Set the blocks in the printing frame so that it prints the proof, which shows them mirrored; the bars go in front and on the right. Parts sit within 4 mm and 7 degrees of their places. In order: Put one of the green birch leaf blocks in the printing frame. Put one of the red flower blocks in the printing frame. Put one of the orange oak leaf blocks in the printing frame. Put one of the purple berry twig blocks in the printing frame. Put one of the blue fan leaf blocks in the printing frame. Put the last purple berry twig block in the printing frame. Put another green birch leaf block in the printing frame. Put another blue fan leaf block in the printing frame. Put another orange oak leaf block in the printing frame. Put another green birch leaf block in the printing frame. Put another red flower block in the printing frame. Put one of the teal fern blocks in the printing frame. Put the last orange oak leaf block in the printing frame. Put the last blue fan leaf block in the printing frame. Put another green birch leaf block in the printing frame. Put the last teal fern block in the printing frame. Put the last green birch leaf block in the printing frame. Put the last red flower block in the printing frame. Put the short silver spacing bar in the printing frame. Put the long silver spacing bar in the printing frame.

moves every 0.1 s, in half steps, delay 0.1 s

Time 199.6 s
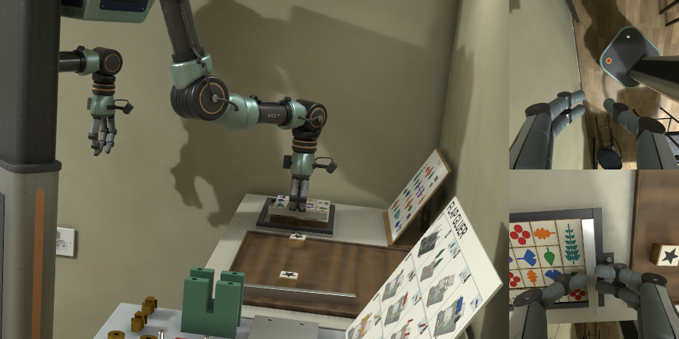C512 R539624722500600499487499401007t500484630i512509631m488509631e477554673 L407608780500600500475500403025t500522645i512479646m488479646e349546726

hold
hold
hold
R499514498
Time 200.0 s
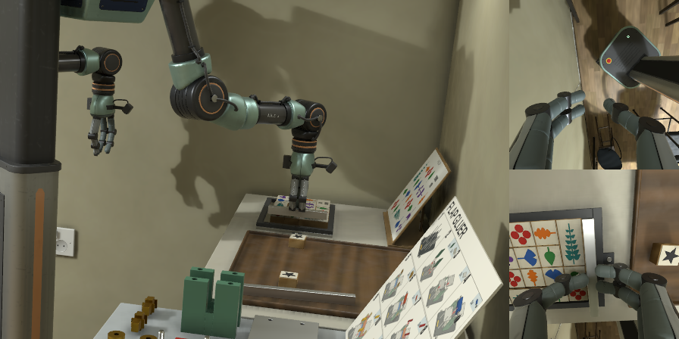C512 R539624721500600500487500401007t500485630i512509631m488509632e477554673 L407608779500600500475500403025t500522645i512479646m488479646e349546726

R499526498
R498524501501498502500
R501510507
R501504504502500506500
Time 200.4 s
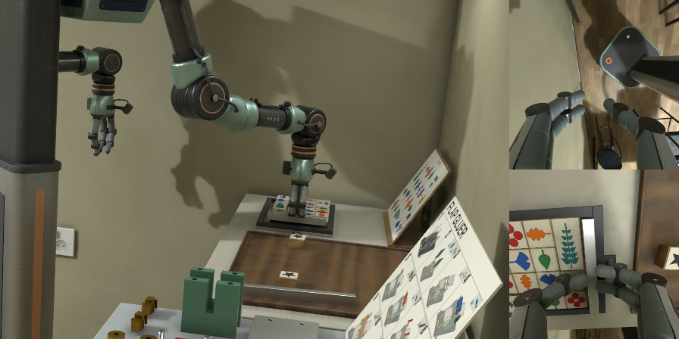C512 R539629722500600500488500401007t500485630i512509631m488509632e478554674 L407608779500600500475500403025t500522645i512479646m488479646e349546726

R503504500502500509500
R506502498501500507500
R506502498
R503500500499500496500
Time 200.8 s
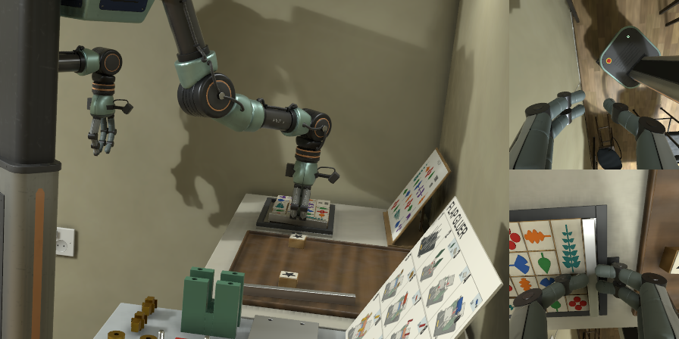C512 R540630722495600501488500401007t500485630i512509632m488509632e481552675 L407608779500600500475500403025t500522645i512479646m488479646e349546726

R499500498499500493500t500507496i500494497m500494497
Rt500502499i500498499m500498499
Rt500499500i500501500m500501500
Rt500498500i500502500m500502500
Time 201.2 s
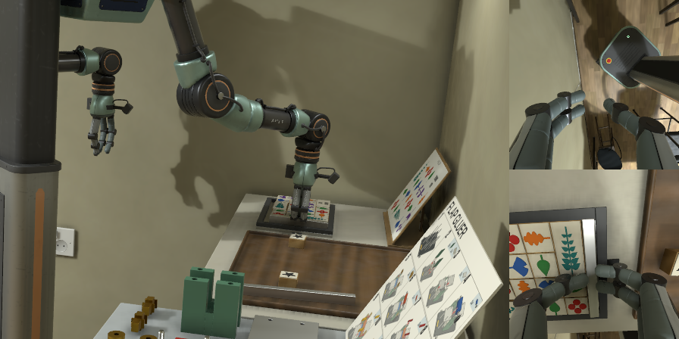C512 R540630722498600500488500401008t500484630i512509632m488509632e480553675 L407608779500600500475500403025t500522645i512479646m488479646e349546726

Rt500496500i500504500m500504500
R497498500t500494500i500509500m500509500
Rt500497499i500508499m500508499
Rt500499500
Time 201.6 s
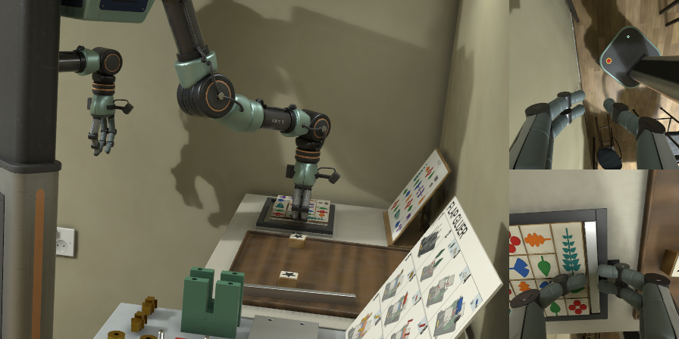C512 R540630722498600500488500401018t500480630i512515632m488515631e480553675 L407608779500600500475500403025t500522645i512479646m488479646e349546726

Rt500501500
hold
R499496498
R499488498
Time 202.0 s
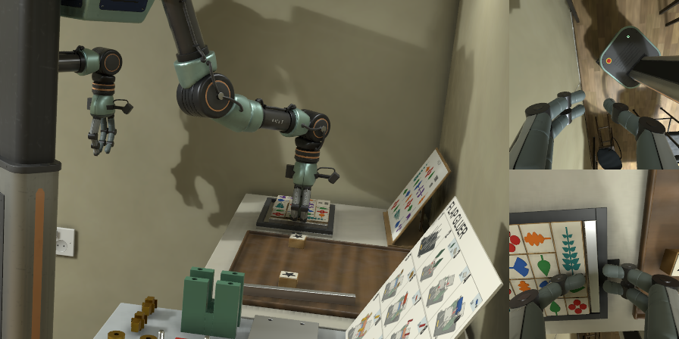C512 R540630722498600500488500401021t500480630i512519631m488519631e480553675 L407608779500600500475500403025t500522645i512479646m488479646e349546726

R499478498
R497466500
R497456500
R499456498
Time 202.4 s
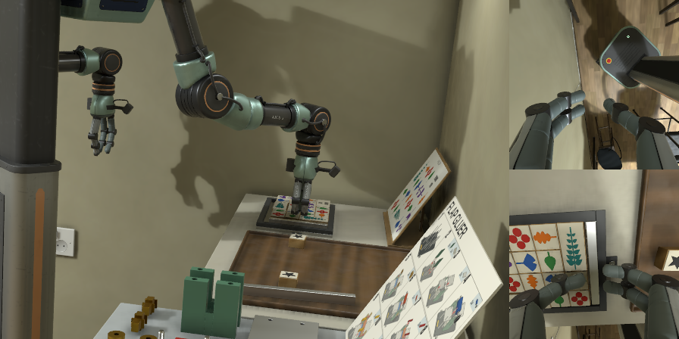C512 R540625722498600500488500401021t500480630i512519631m488519631e479553674 L407608779500600500475500403025t500522645i512479646m488479646e349546726

R499462498
R499478498
hold
hold
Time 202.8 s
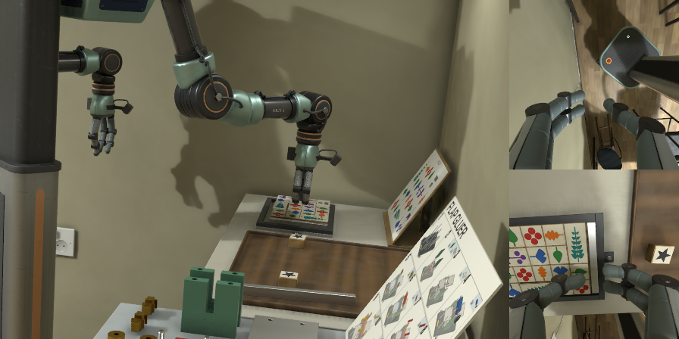C512 R540619722498600500488500401021t500480630i512519631m488519631e479553673 L407608779500600500475500403025t500522645i512479646m488479646e349546726

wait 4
R497498497
hold
hold
hold
R501494473t500499500i500501500m500501500
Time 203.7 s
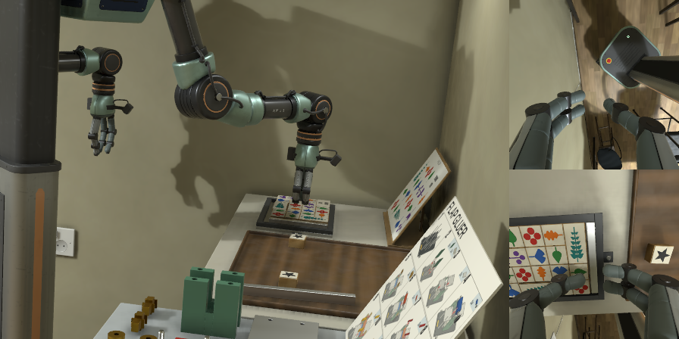C512 R540619722498600500488500401021t500480630i512519631m488519631e479553673 L407608779500600500475500403025t500522645i512479646m488479646e349546726

R506488444
R511484406499498498500
R515482382t500499500
R513484369502498499500
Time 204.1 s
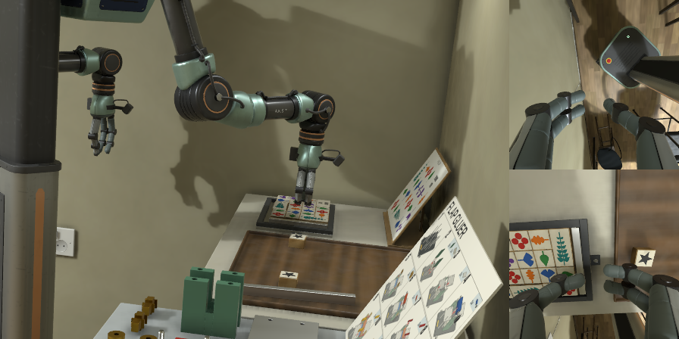C512 R542617708499600499489499401023t500480629i512520631m488520631e480553657 L407608780500600500475500403025t500522645i512479646m488479646e349546726

R508486367502498499500
R504490371500496500500
R500490369
R497494372500498500500
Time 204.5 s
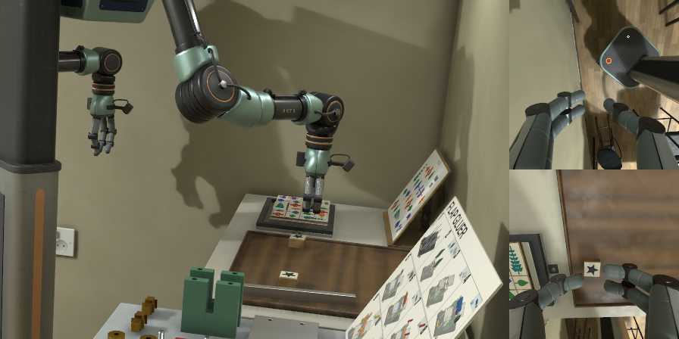C512 R544615681499600500491500400024t500479629i512520631m488520631e483542629 L407608779500600500475500403025t500522645i512479646m488479646e349546726

R493496370500498500500
R488500371500498500500
R485502370500498500500
R481506371500498500500
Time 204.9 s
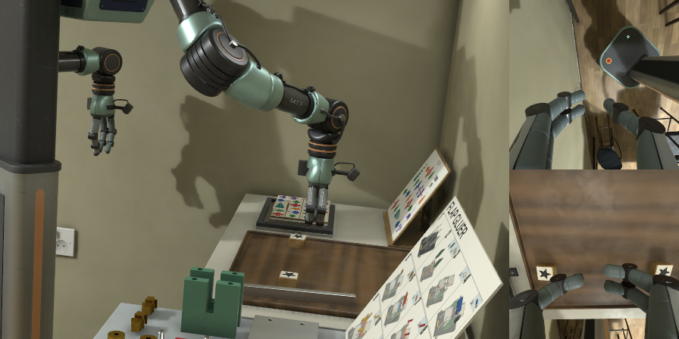C512 R543615658499600500492500400024t500479629i512520631m488520631e486527611 L407608779500600500475500403025t500522645i512479646m488479646e349546726

R479508375500498500500
R474510375500498500500
R469512373499496498500
R468516377
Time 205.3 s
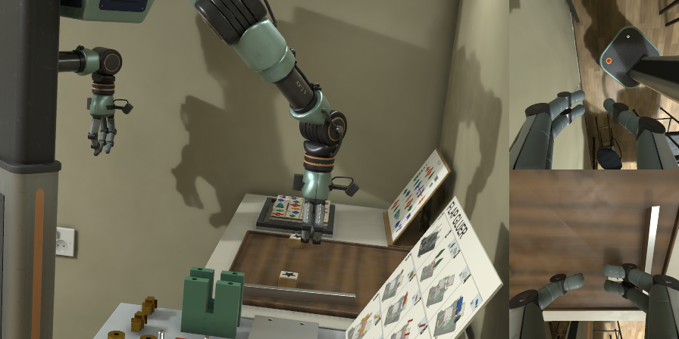C512 R538617629499600500494500400024t500479629i512520631m488520631e495497600 L407608779500600500475500403025t500522645i512479646m488479646e349546726

R468516387500498500500
R472512412
R481506448
R490502478
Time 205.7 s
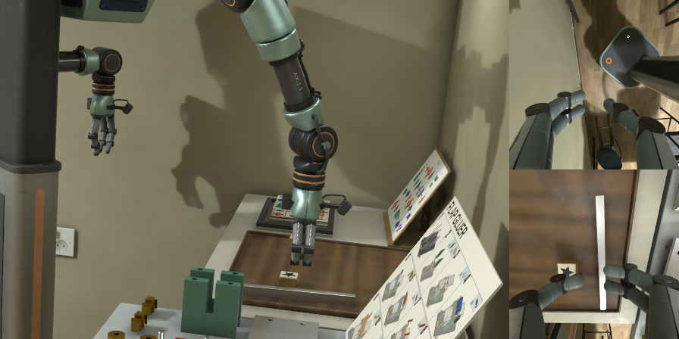C512 R533620608500600500495500400024t500479629i512520631m488520631e497491599 L407608779500600500475500403025t500522645i512479646m488479646e349546726

R495500494
hold
hold
hold
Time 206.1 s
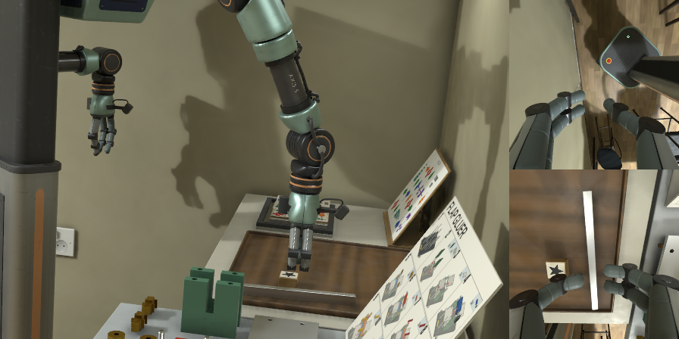C512 R532621606500600500495500400024t500479629i512520631m488520631e496492599 L407608779500600500475500403025t500522645i512479646m488479646e349546726

hold
hold
R498498504
hold
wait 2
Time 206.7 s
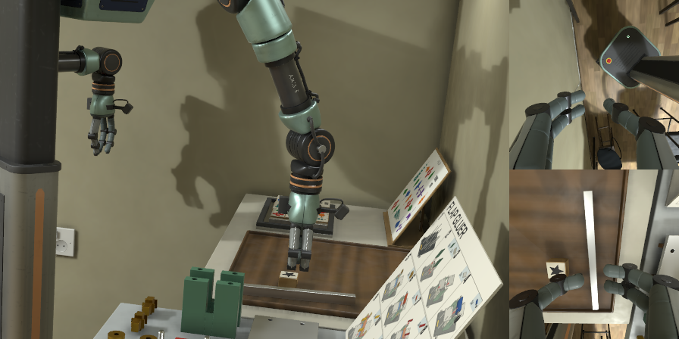C512 R532621606500600500495500400024t500479629i512520631m488520631e496492599 L407608779500600500475500403025t500522645i512479646m488479646e349546726

R500518500
R498538501
R495552504
R497546500
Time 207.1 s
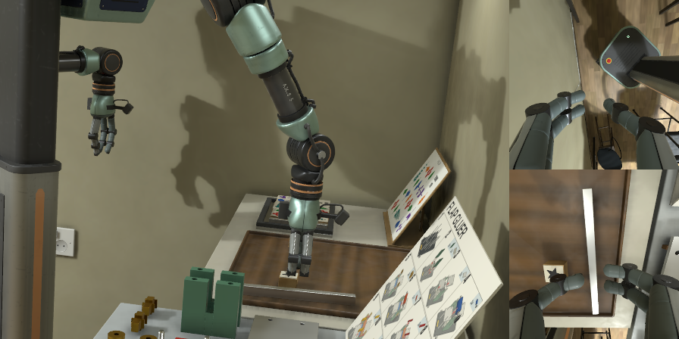C512 R532626607499600500495500400024t500479629i512520631m488520631e486505597 L407608779500600500475500403025t500522645i512479646m488479646e349546726

R498536501
R500522503
R500510503
hold
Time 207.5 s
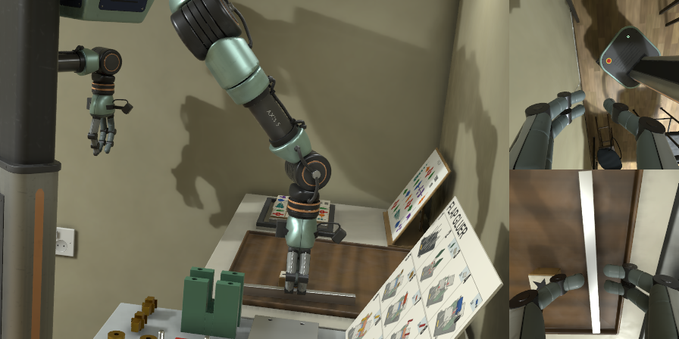C512 R532633607499600500495500400024t500479629i512520631m488520631e481514600 L407608779500600500475500403025t500522645i512479646m488479646e349546726

hold
Rt500505500i500496500m500496500
Ri500495500m500495500
Rt500505500i500495500m500495500
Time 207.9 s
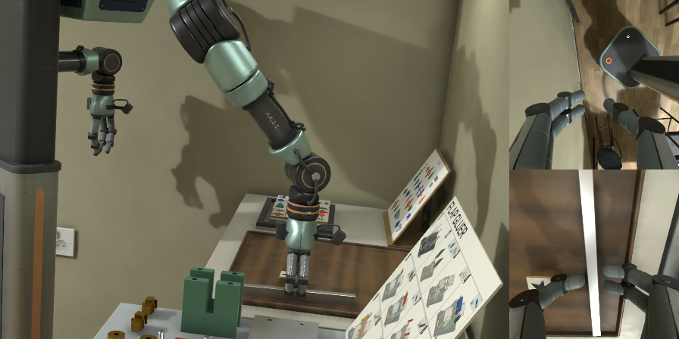C512 R532633607500600500495500400018t500482629i512517631m488517631e481514600 L407608779500600500475500403025t500522645i512479646m488479646e349546726

Rt500503500i500495500m500495500
Rt500503500i500495500m500495500
Rt500503500i500495500m500495500
Rt500501500i500495500m500495500
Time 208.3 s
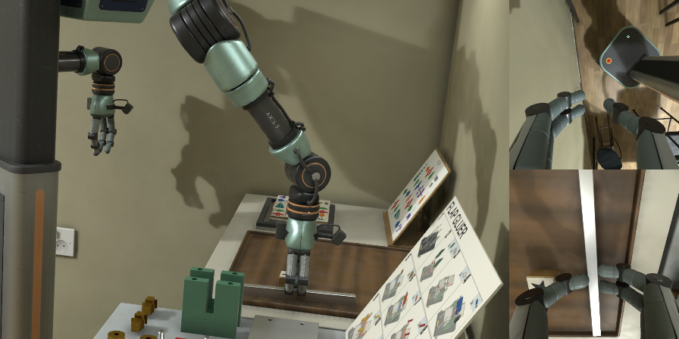C512 R532633607500600500495500400008t500486630i512511631m488511631e481514600 L407608779500600500475500403025t500522645i512479646m488479646e349546726

Rt500498500i500499500m500498500
Rt500502498i500498498m500498498
Rt500504497
R498498501i500498498m500498498
R498494501t500505498i500496498m500496498
R498488501
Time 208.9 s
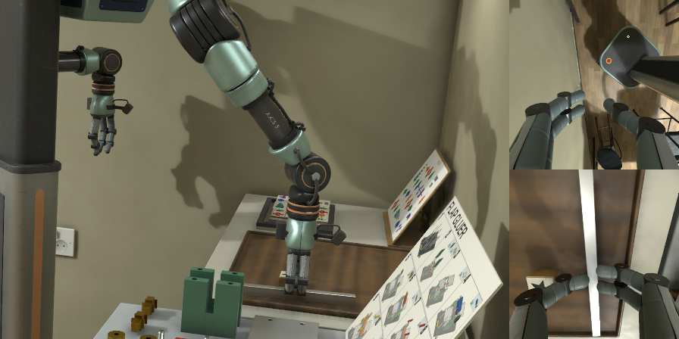C512 R532633607500600500495500400008t500485629i512511630m488510630e481514600 L407608779500600500475500403025t500522645i512479646m488479646e349546726

R498480501i500495498m500495498
R498474501t500506497
R498468501t500507496i500494498m500495498
R500462503
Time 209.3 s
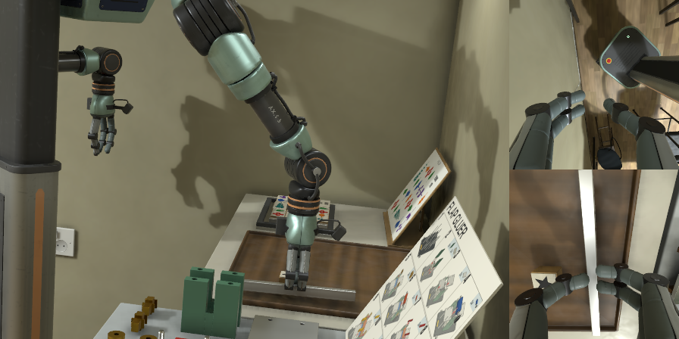C512 R532630607500600500495500400008t500485630i512510631m488510631e484507598 L407608779500600500475500403025t500522645i512479646m488479646e349546726

R498460501t500509495i500493497m500493497
R498460501
R498462501t500510494i500492496m500492496
R498470501
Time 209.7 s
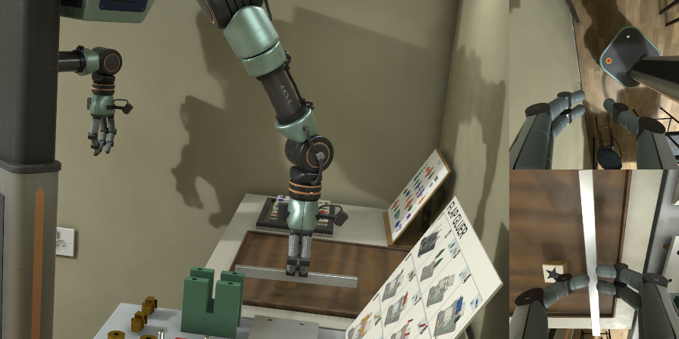C512 R532622607500600500495500400007t500485630i512510631m488510631e495493598 L407608779500600500475500403025t500522645i512479646m488479646e349546726

hold
R500494503
R498496501
hold
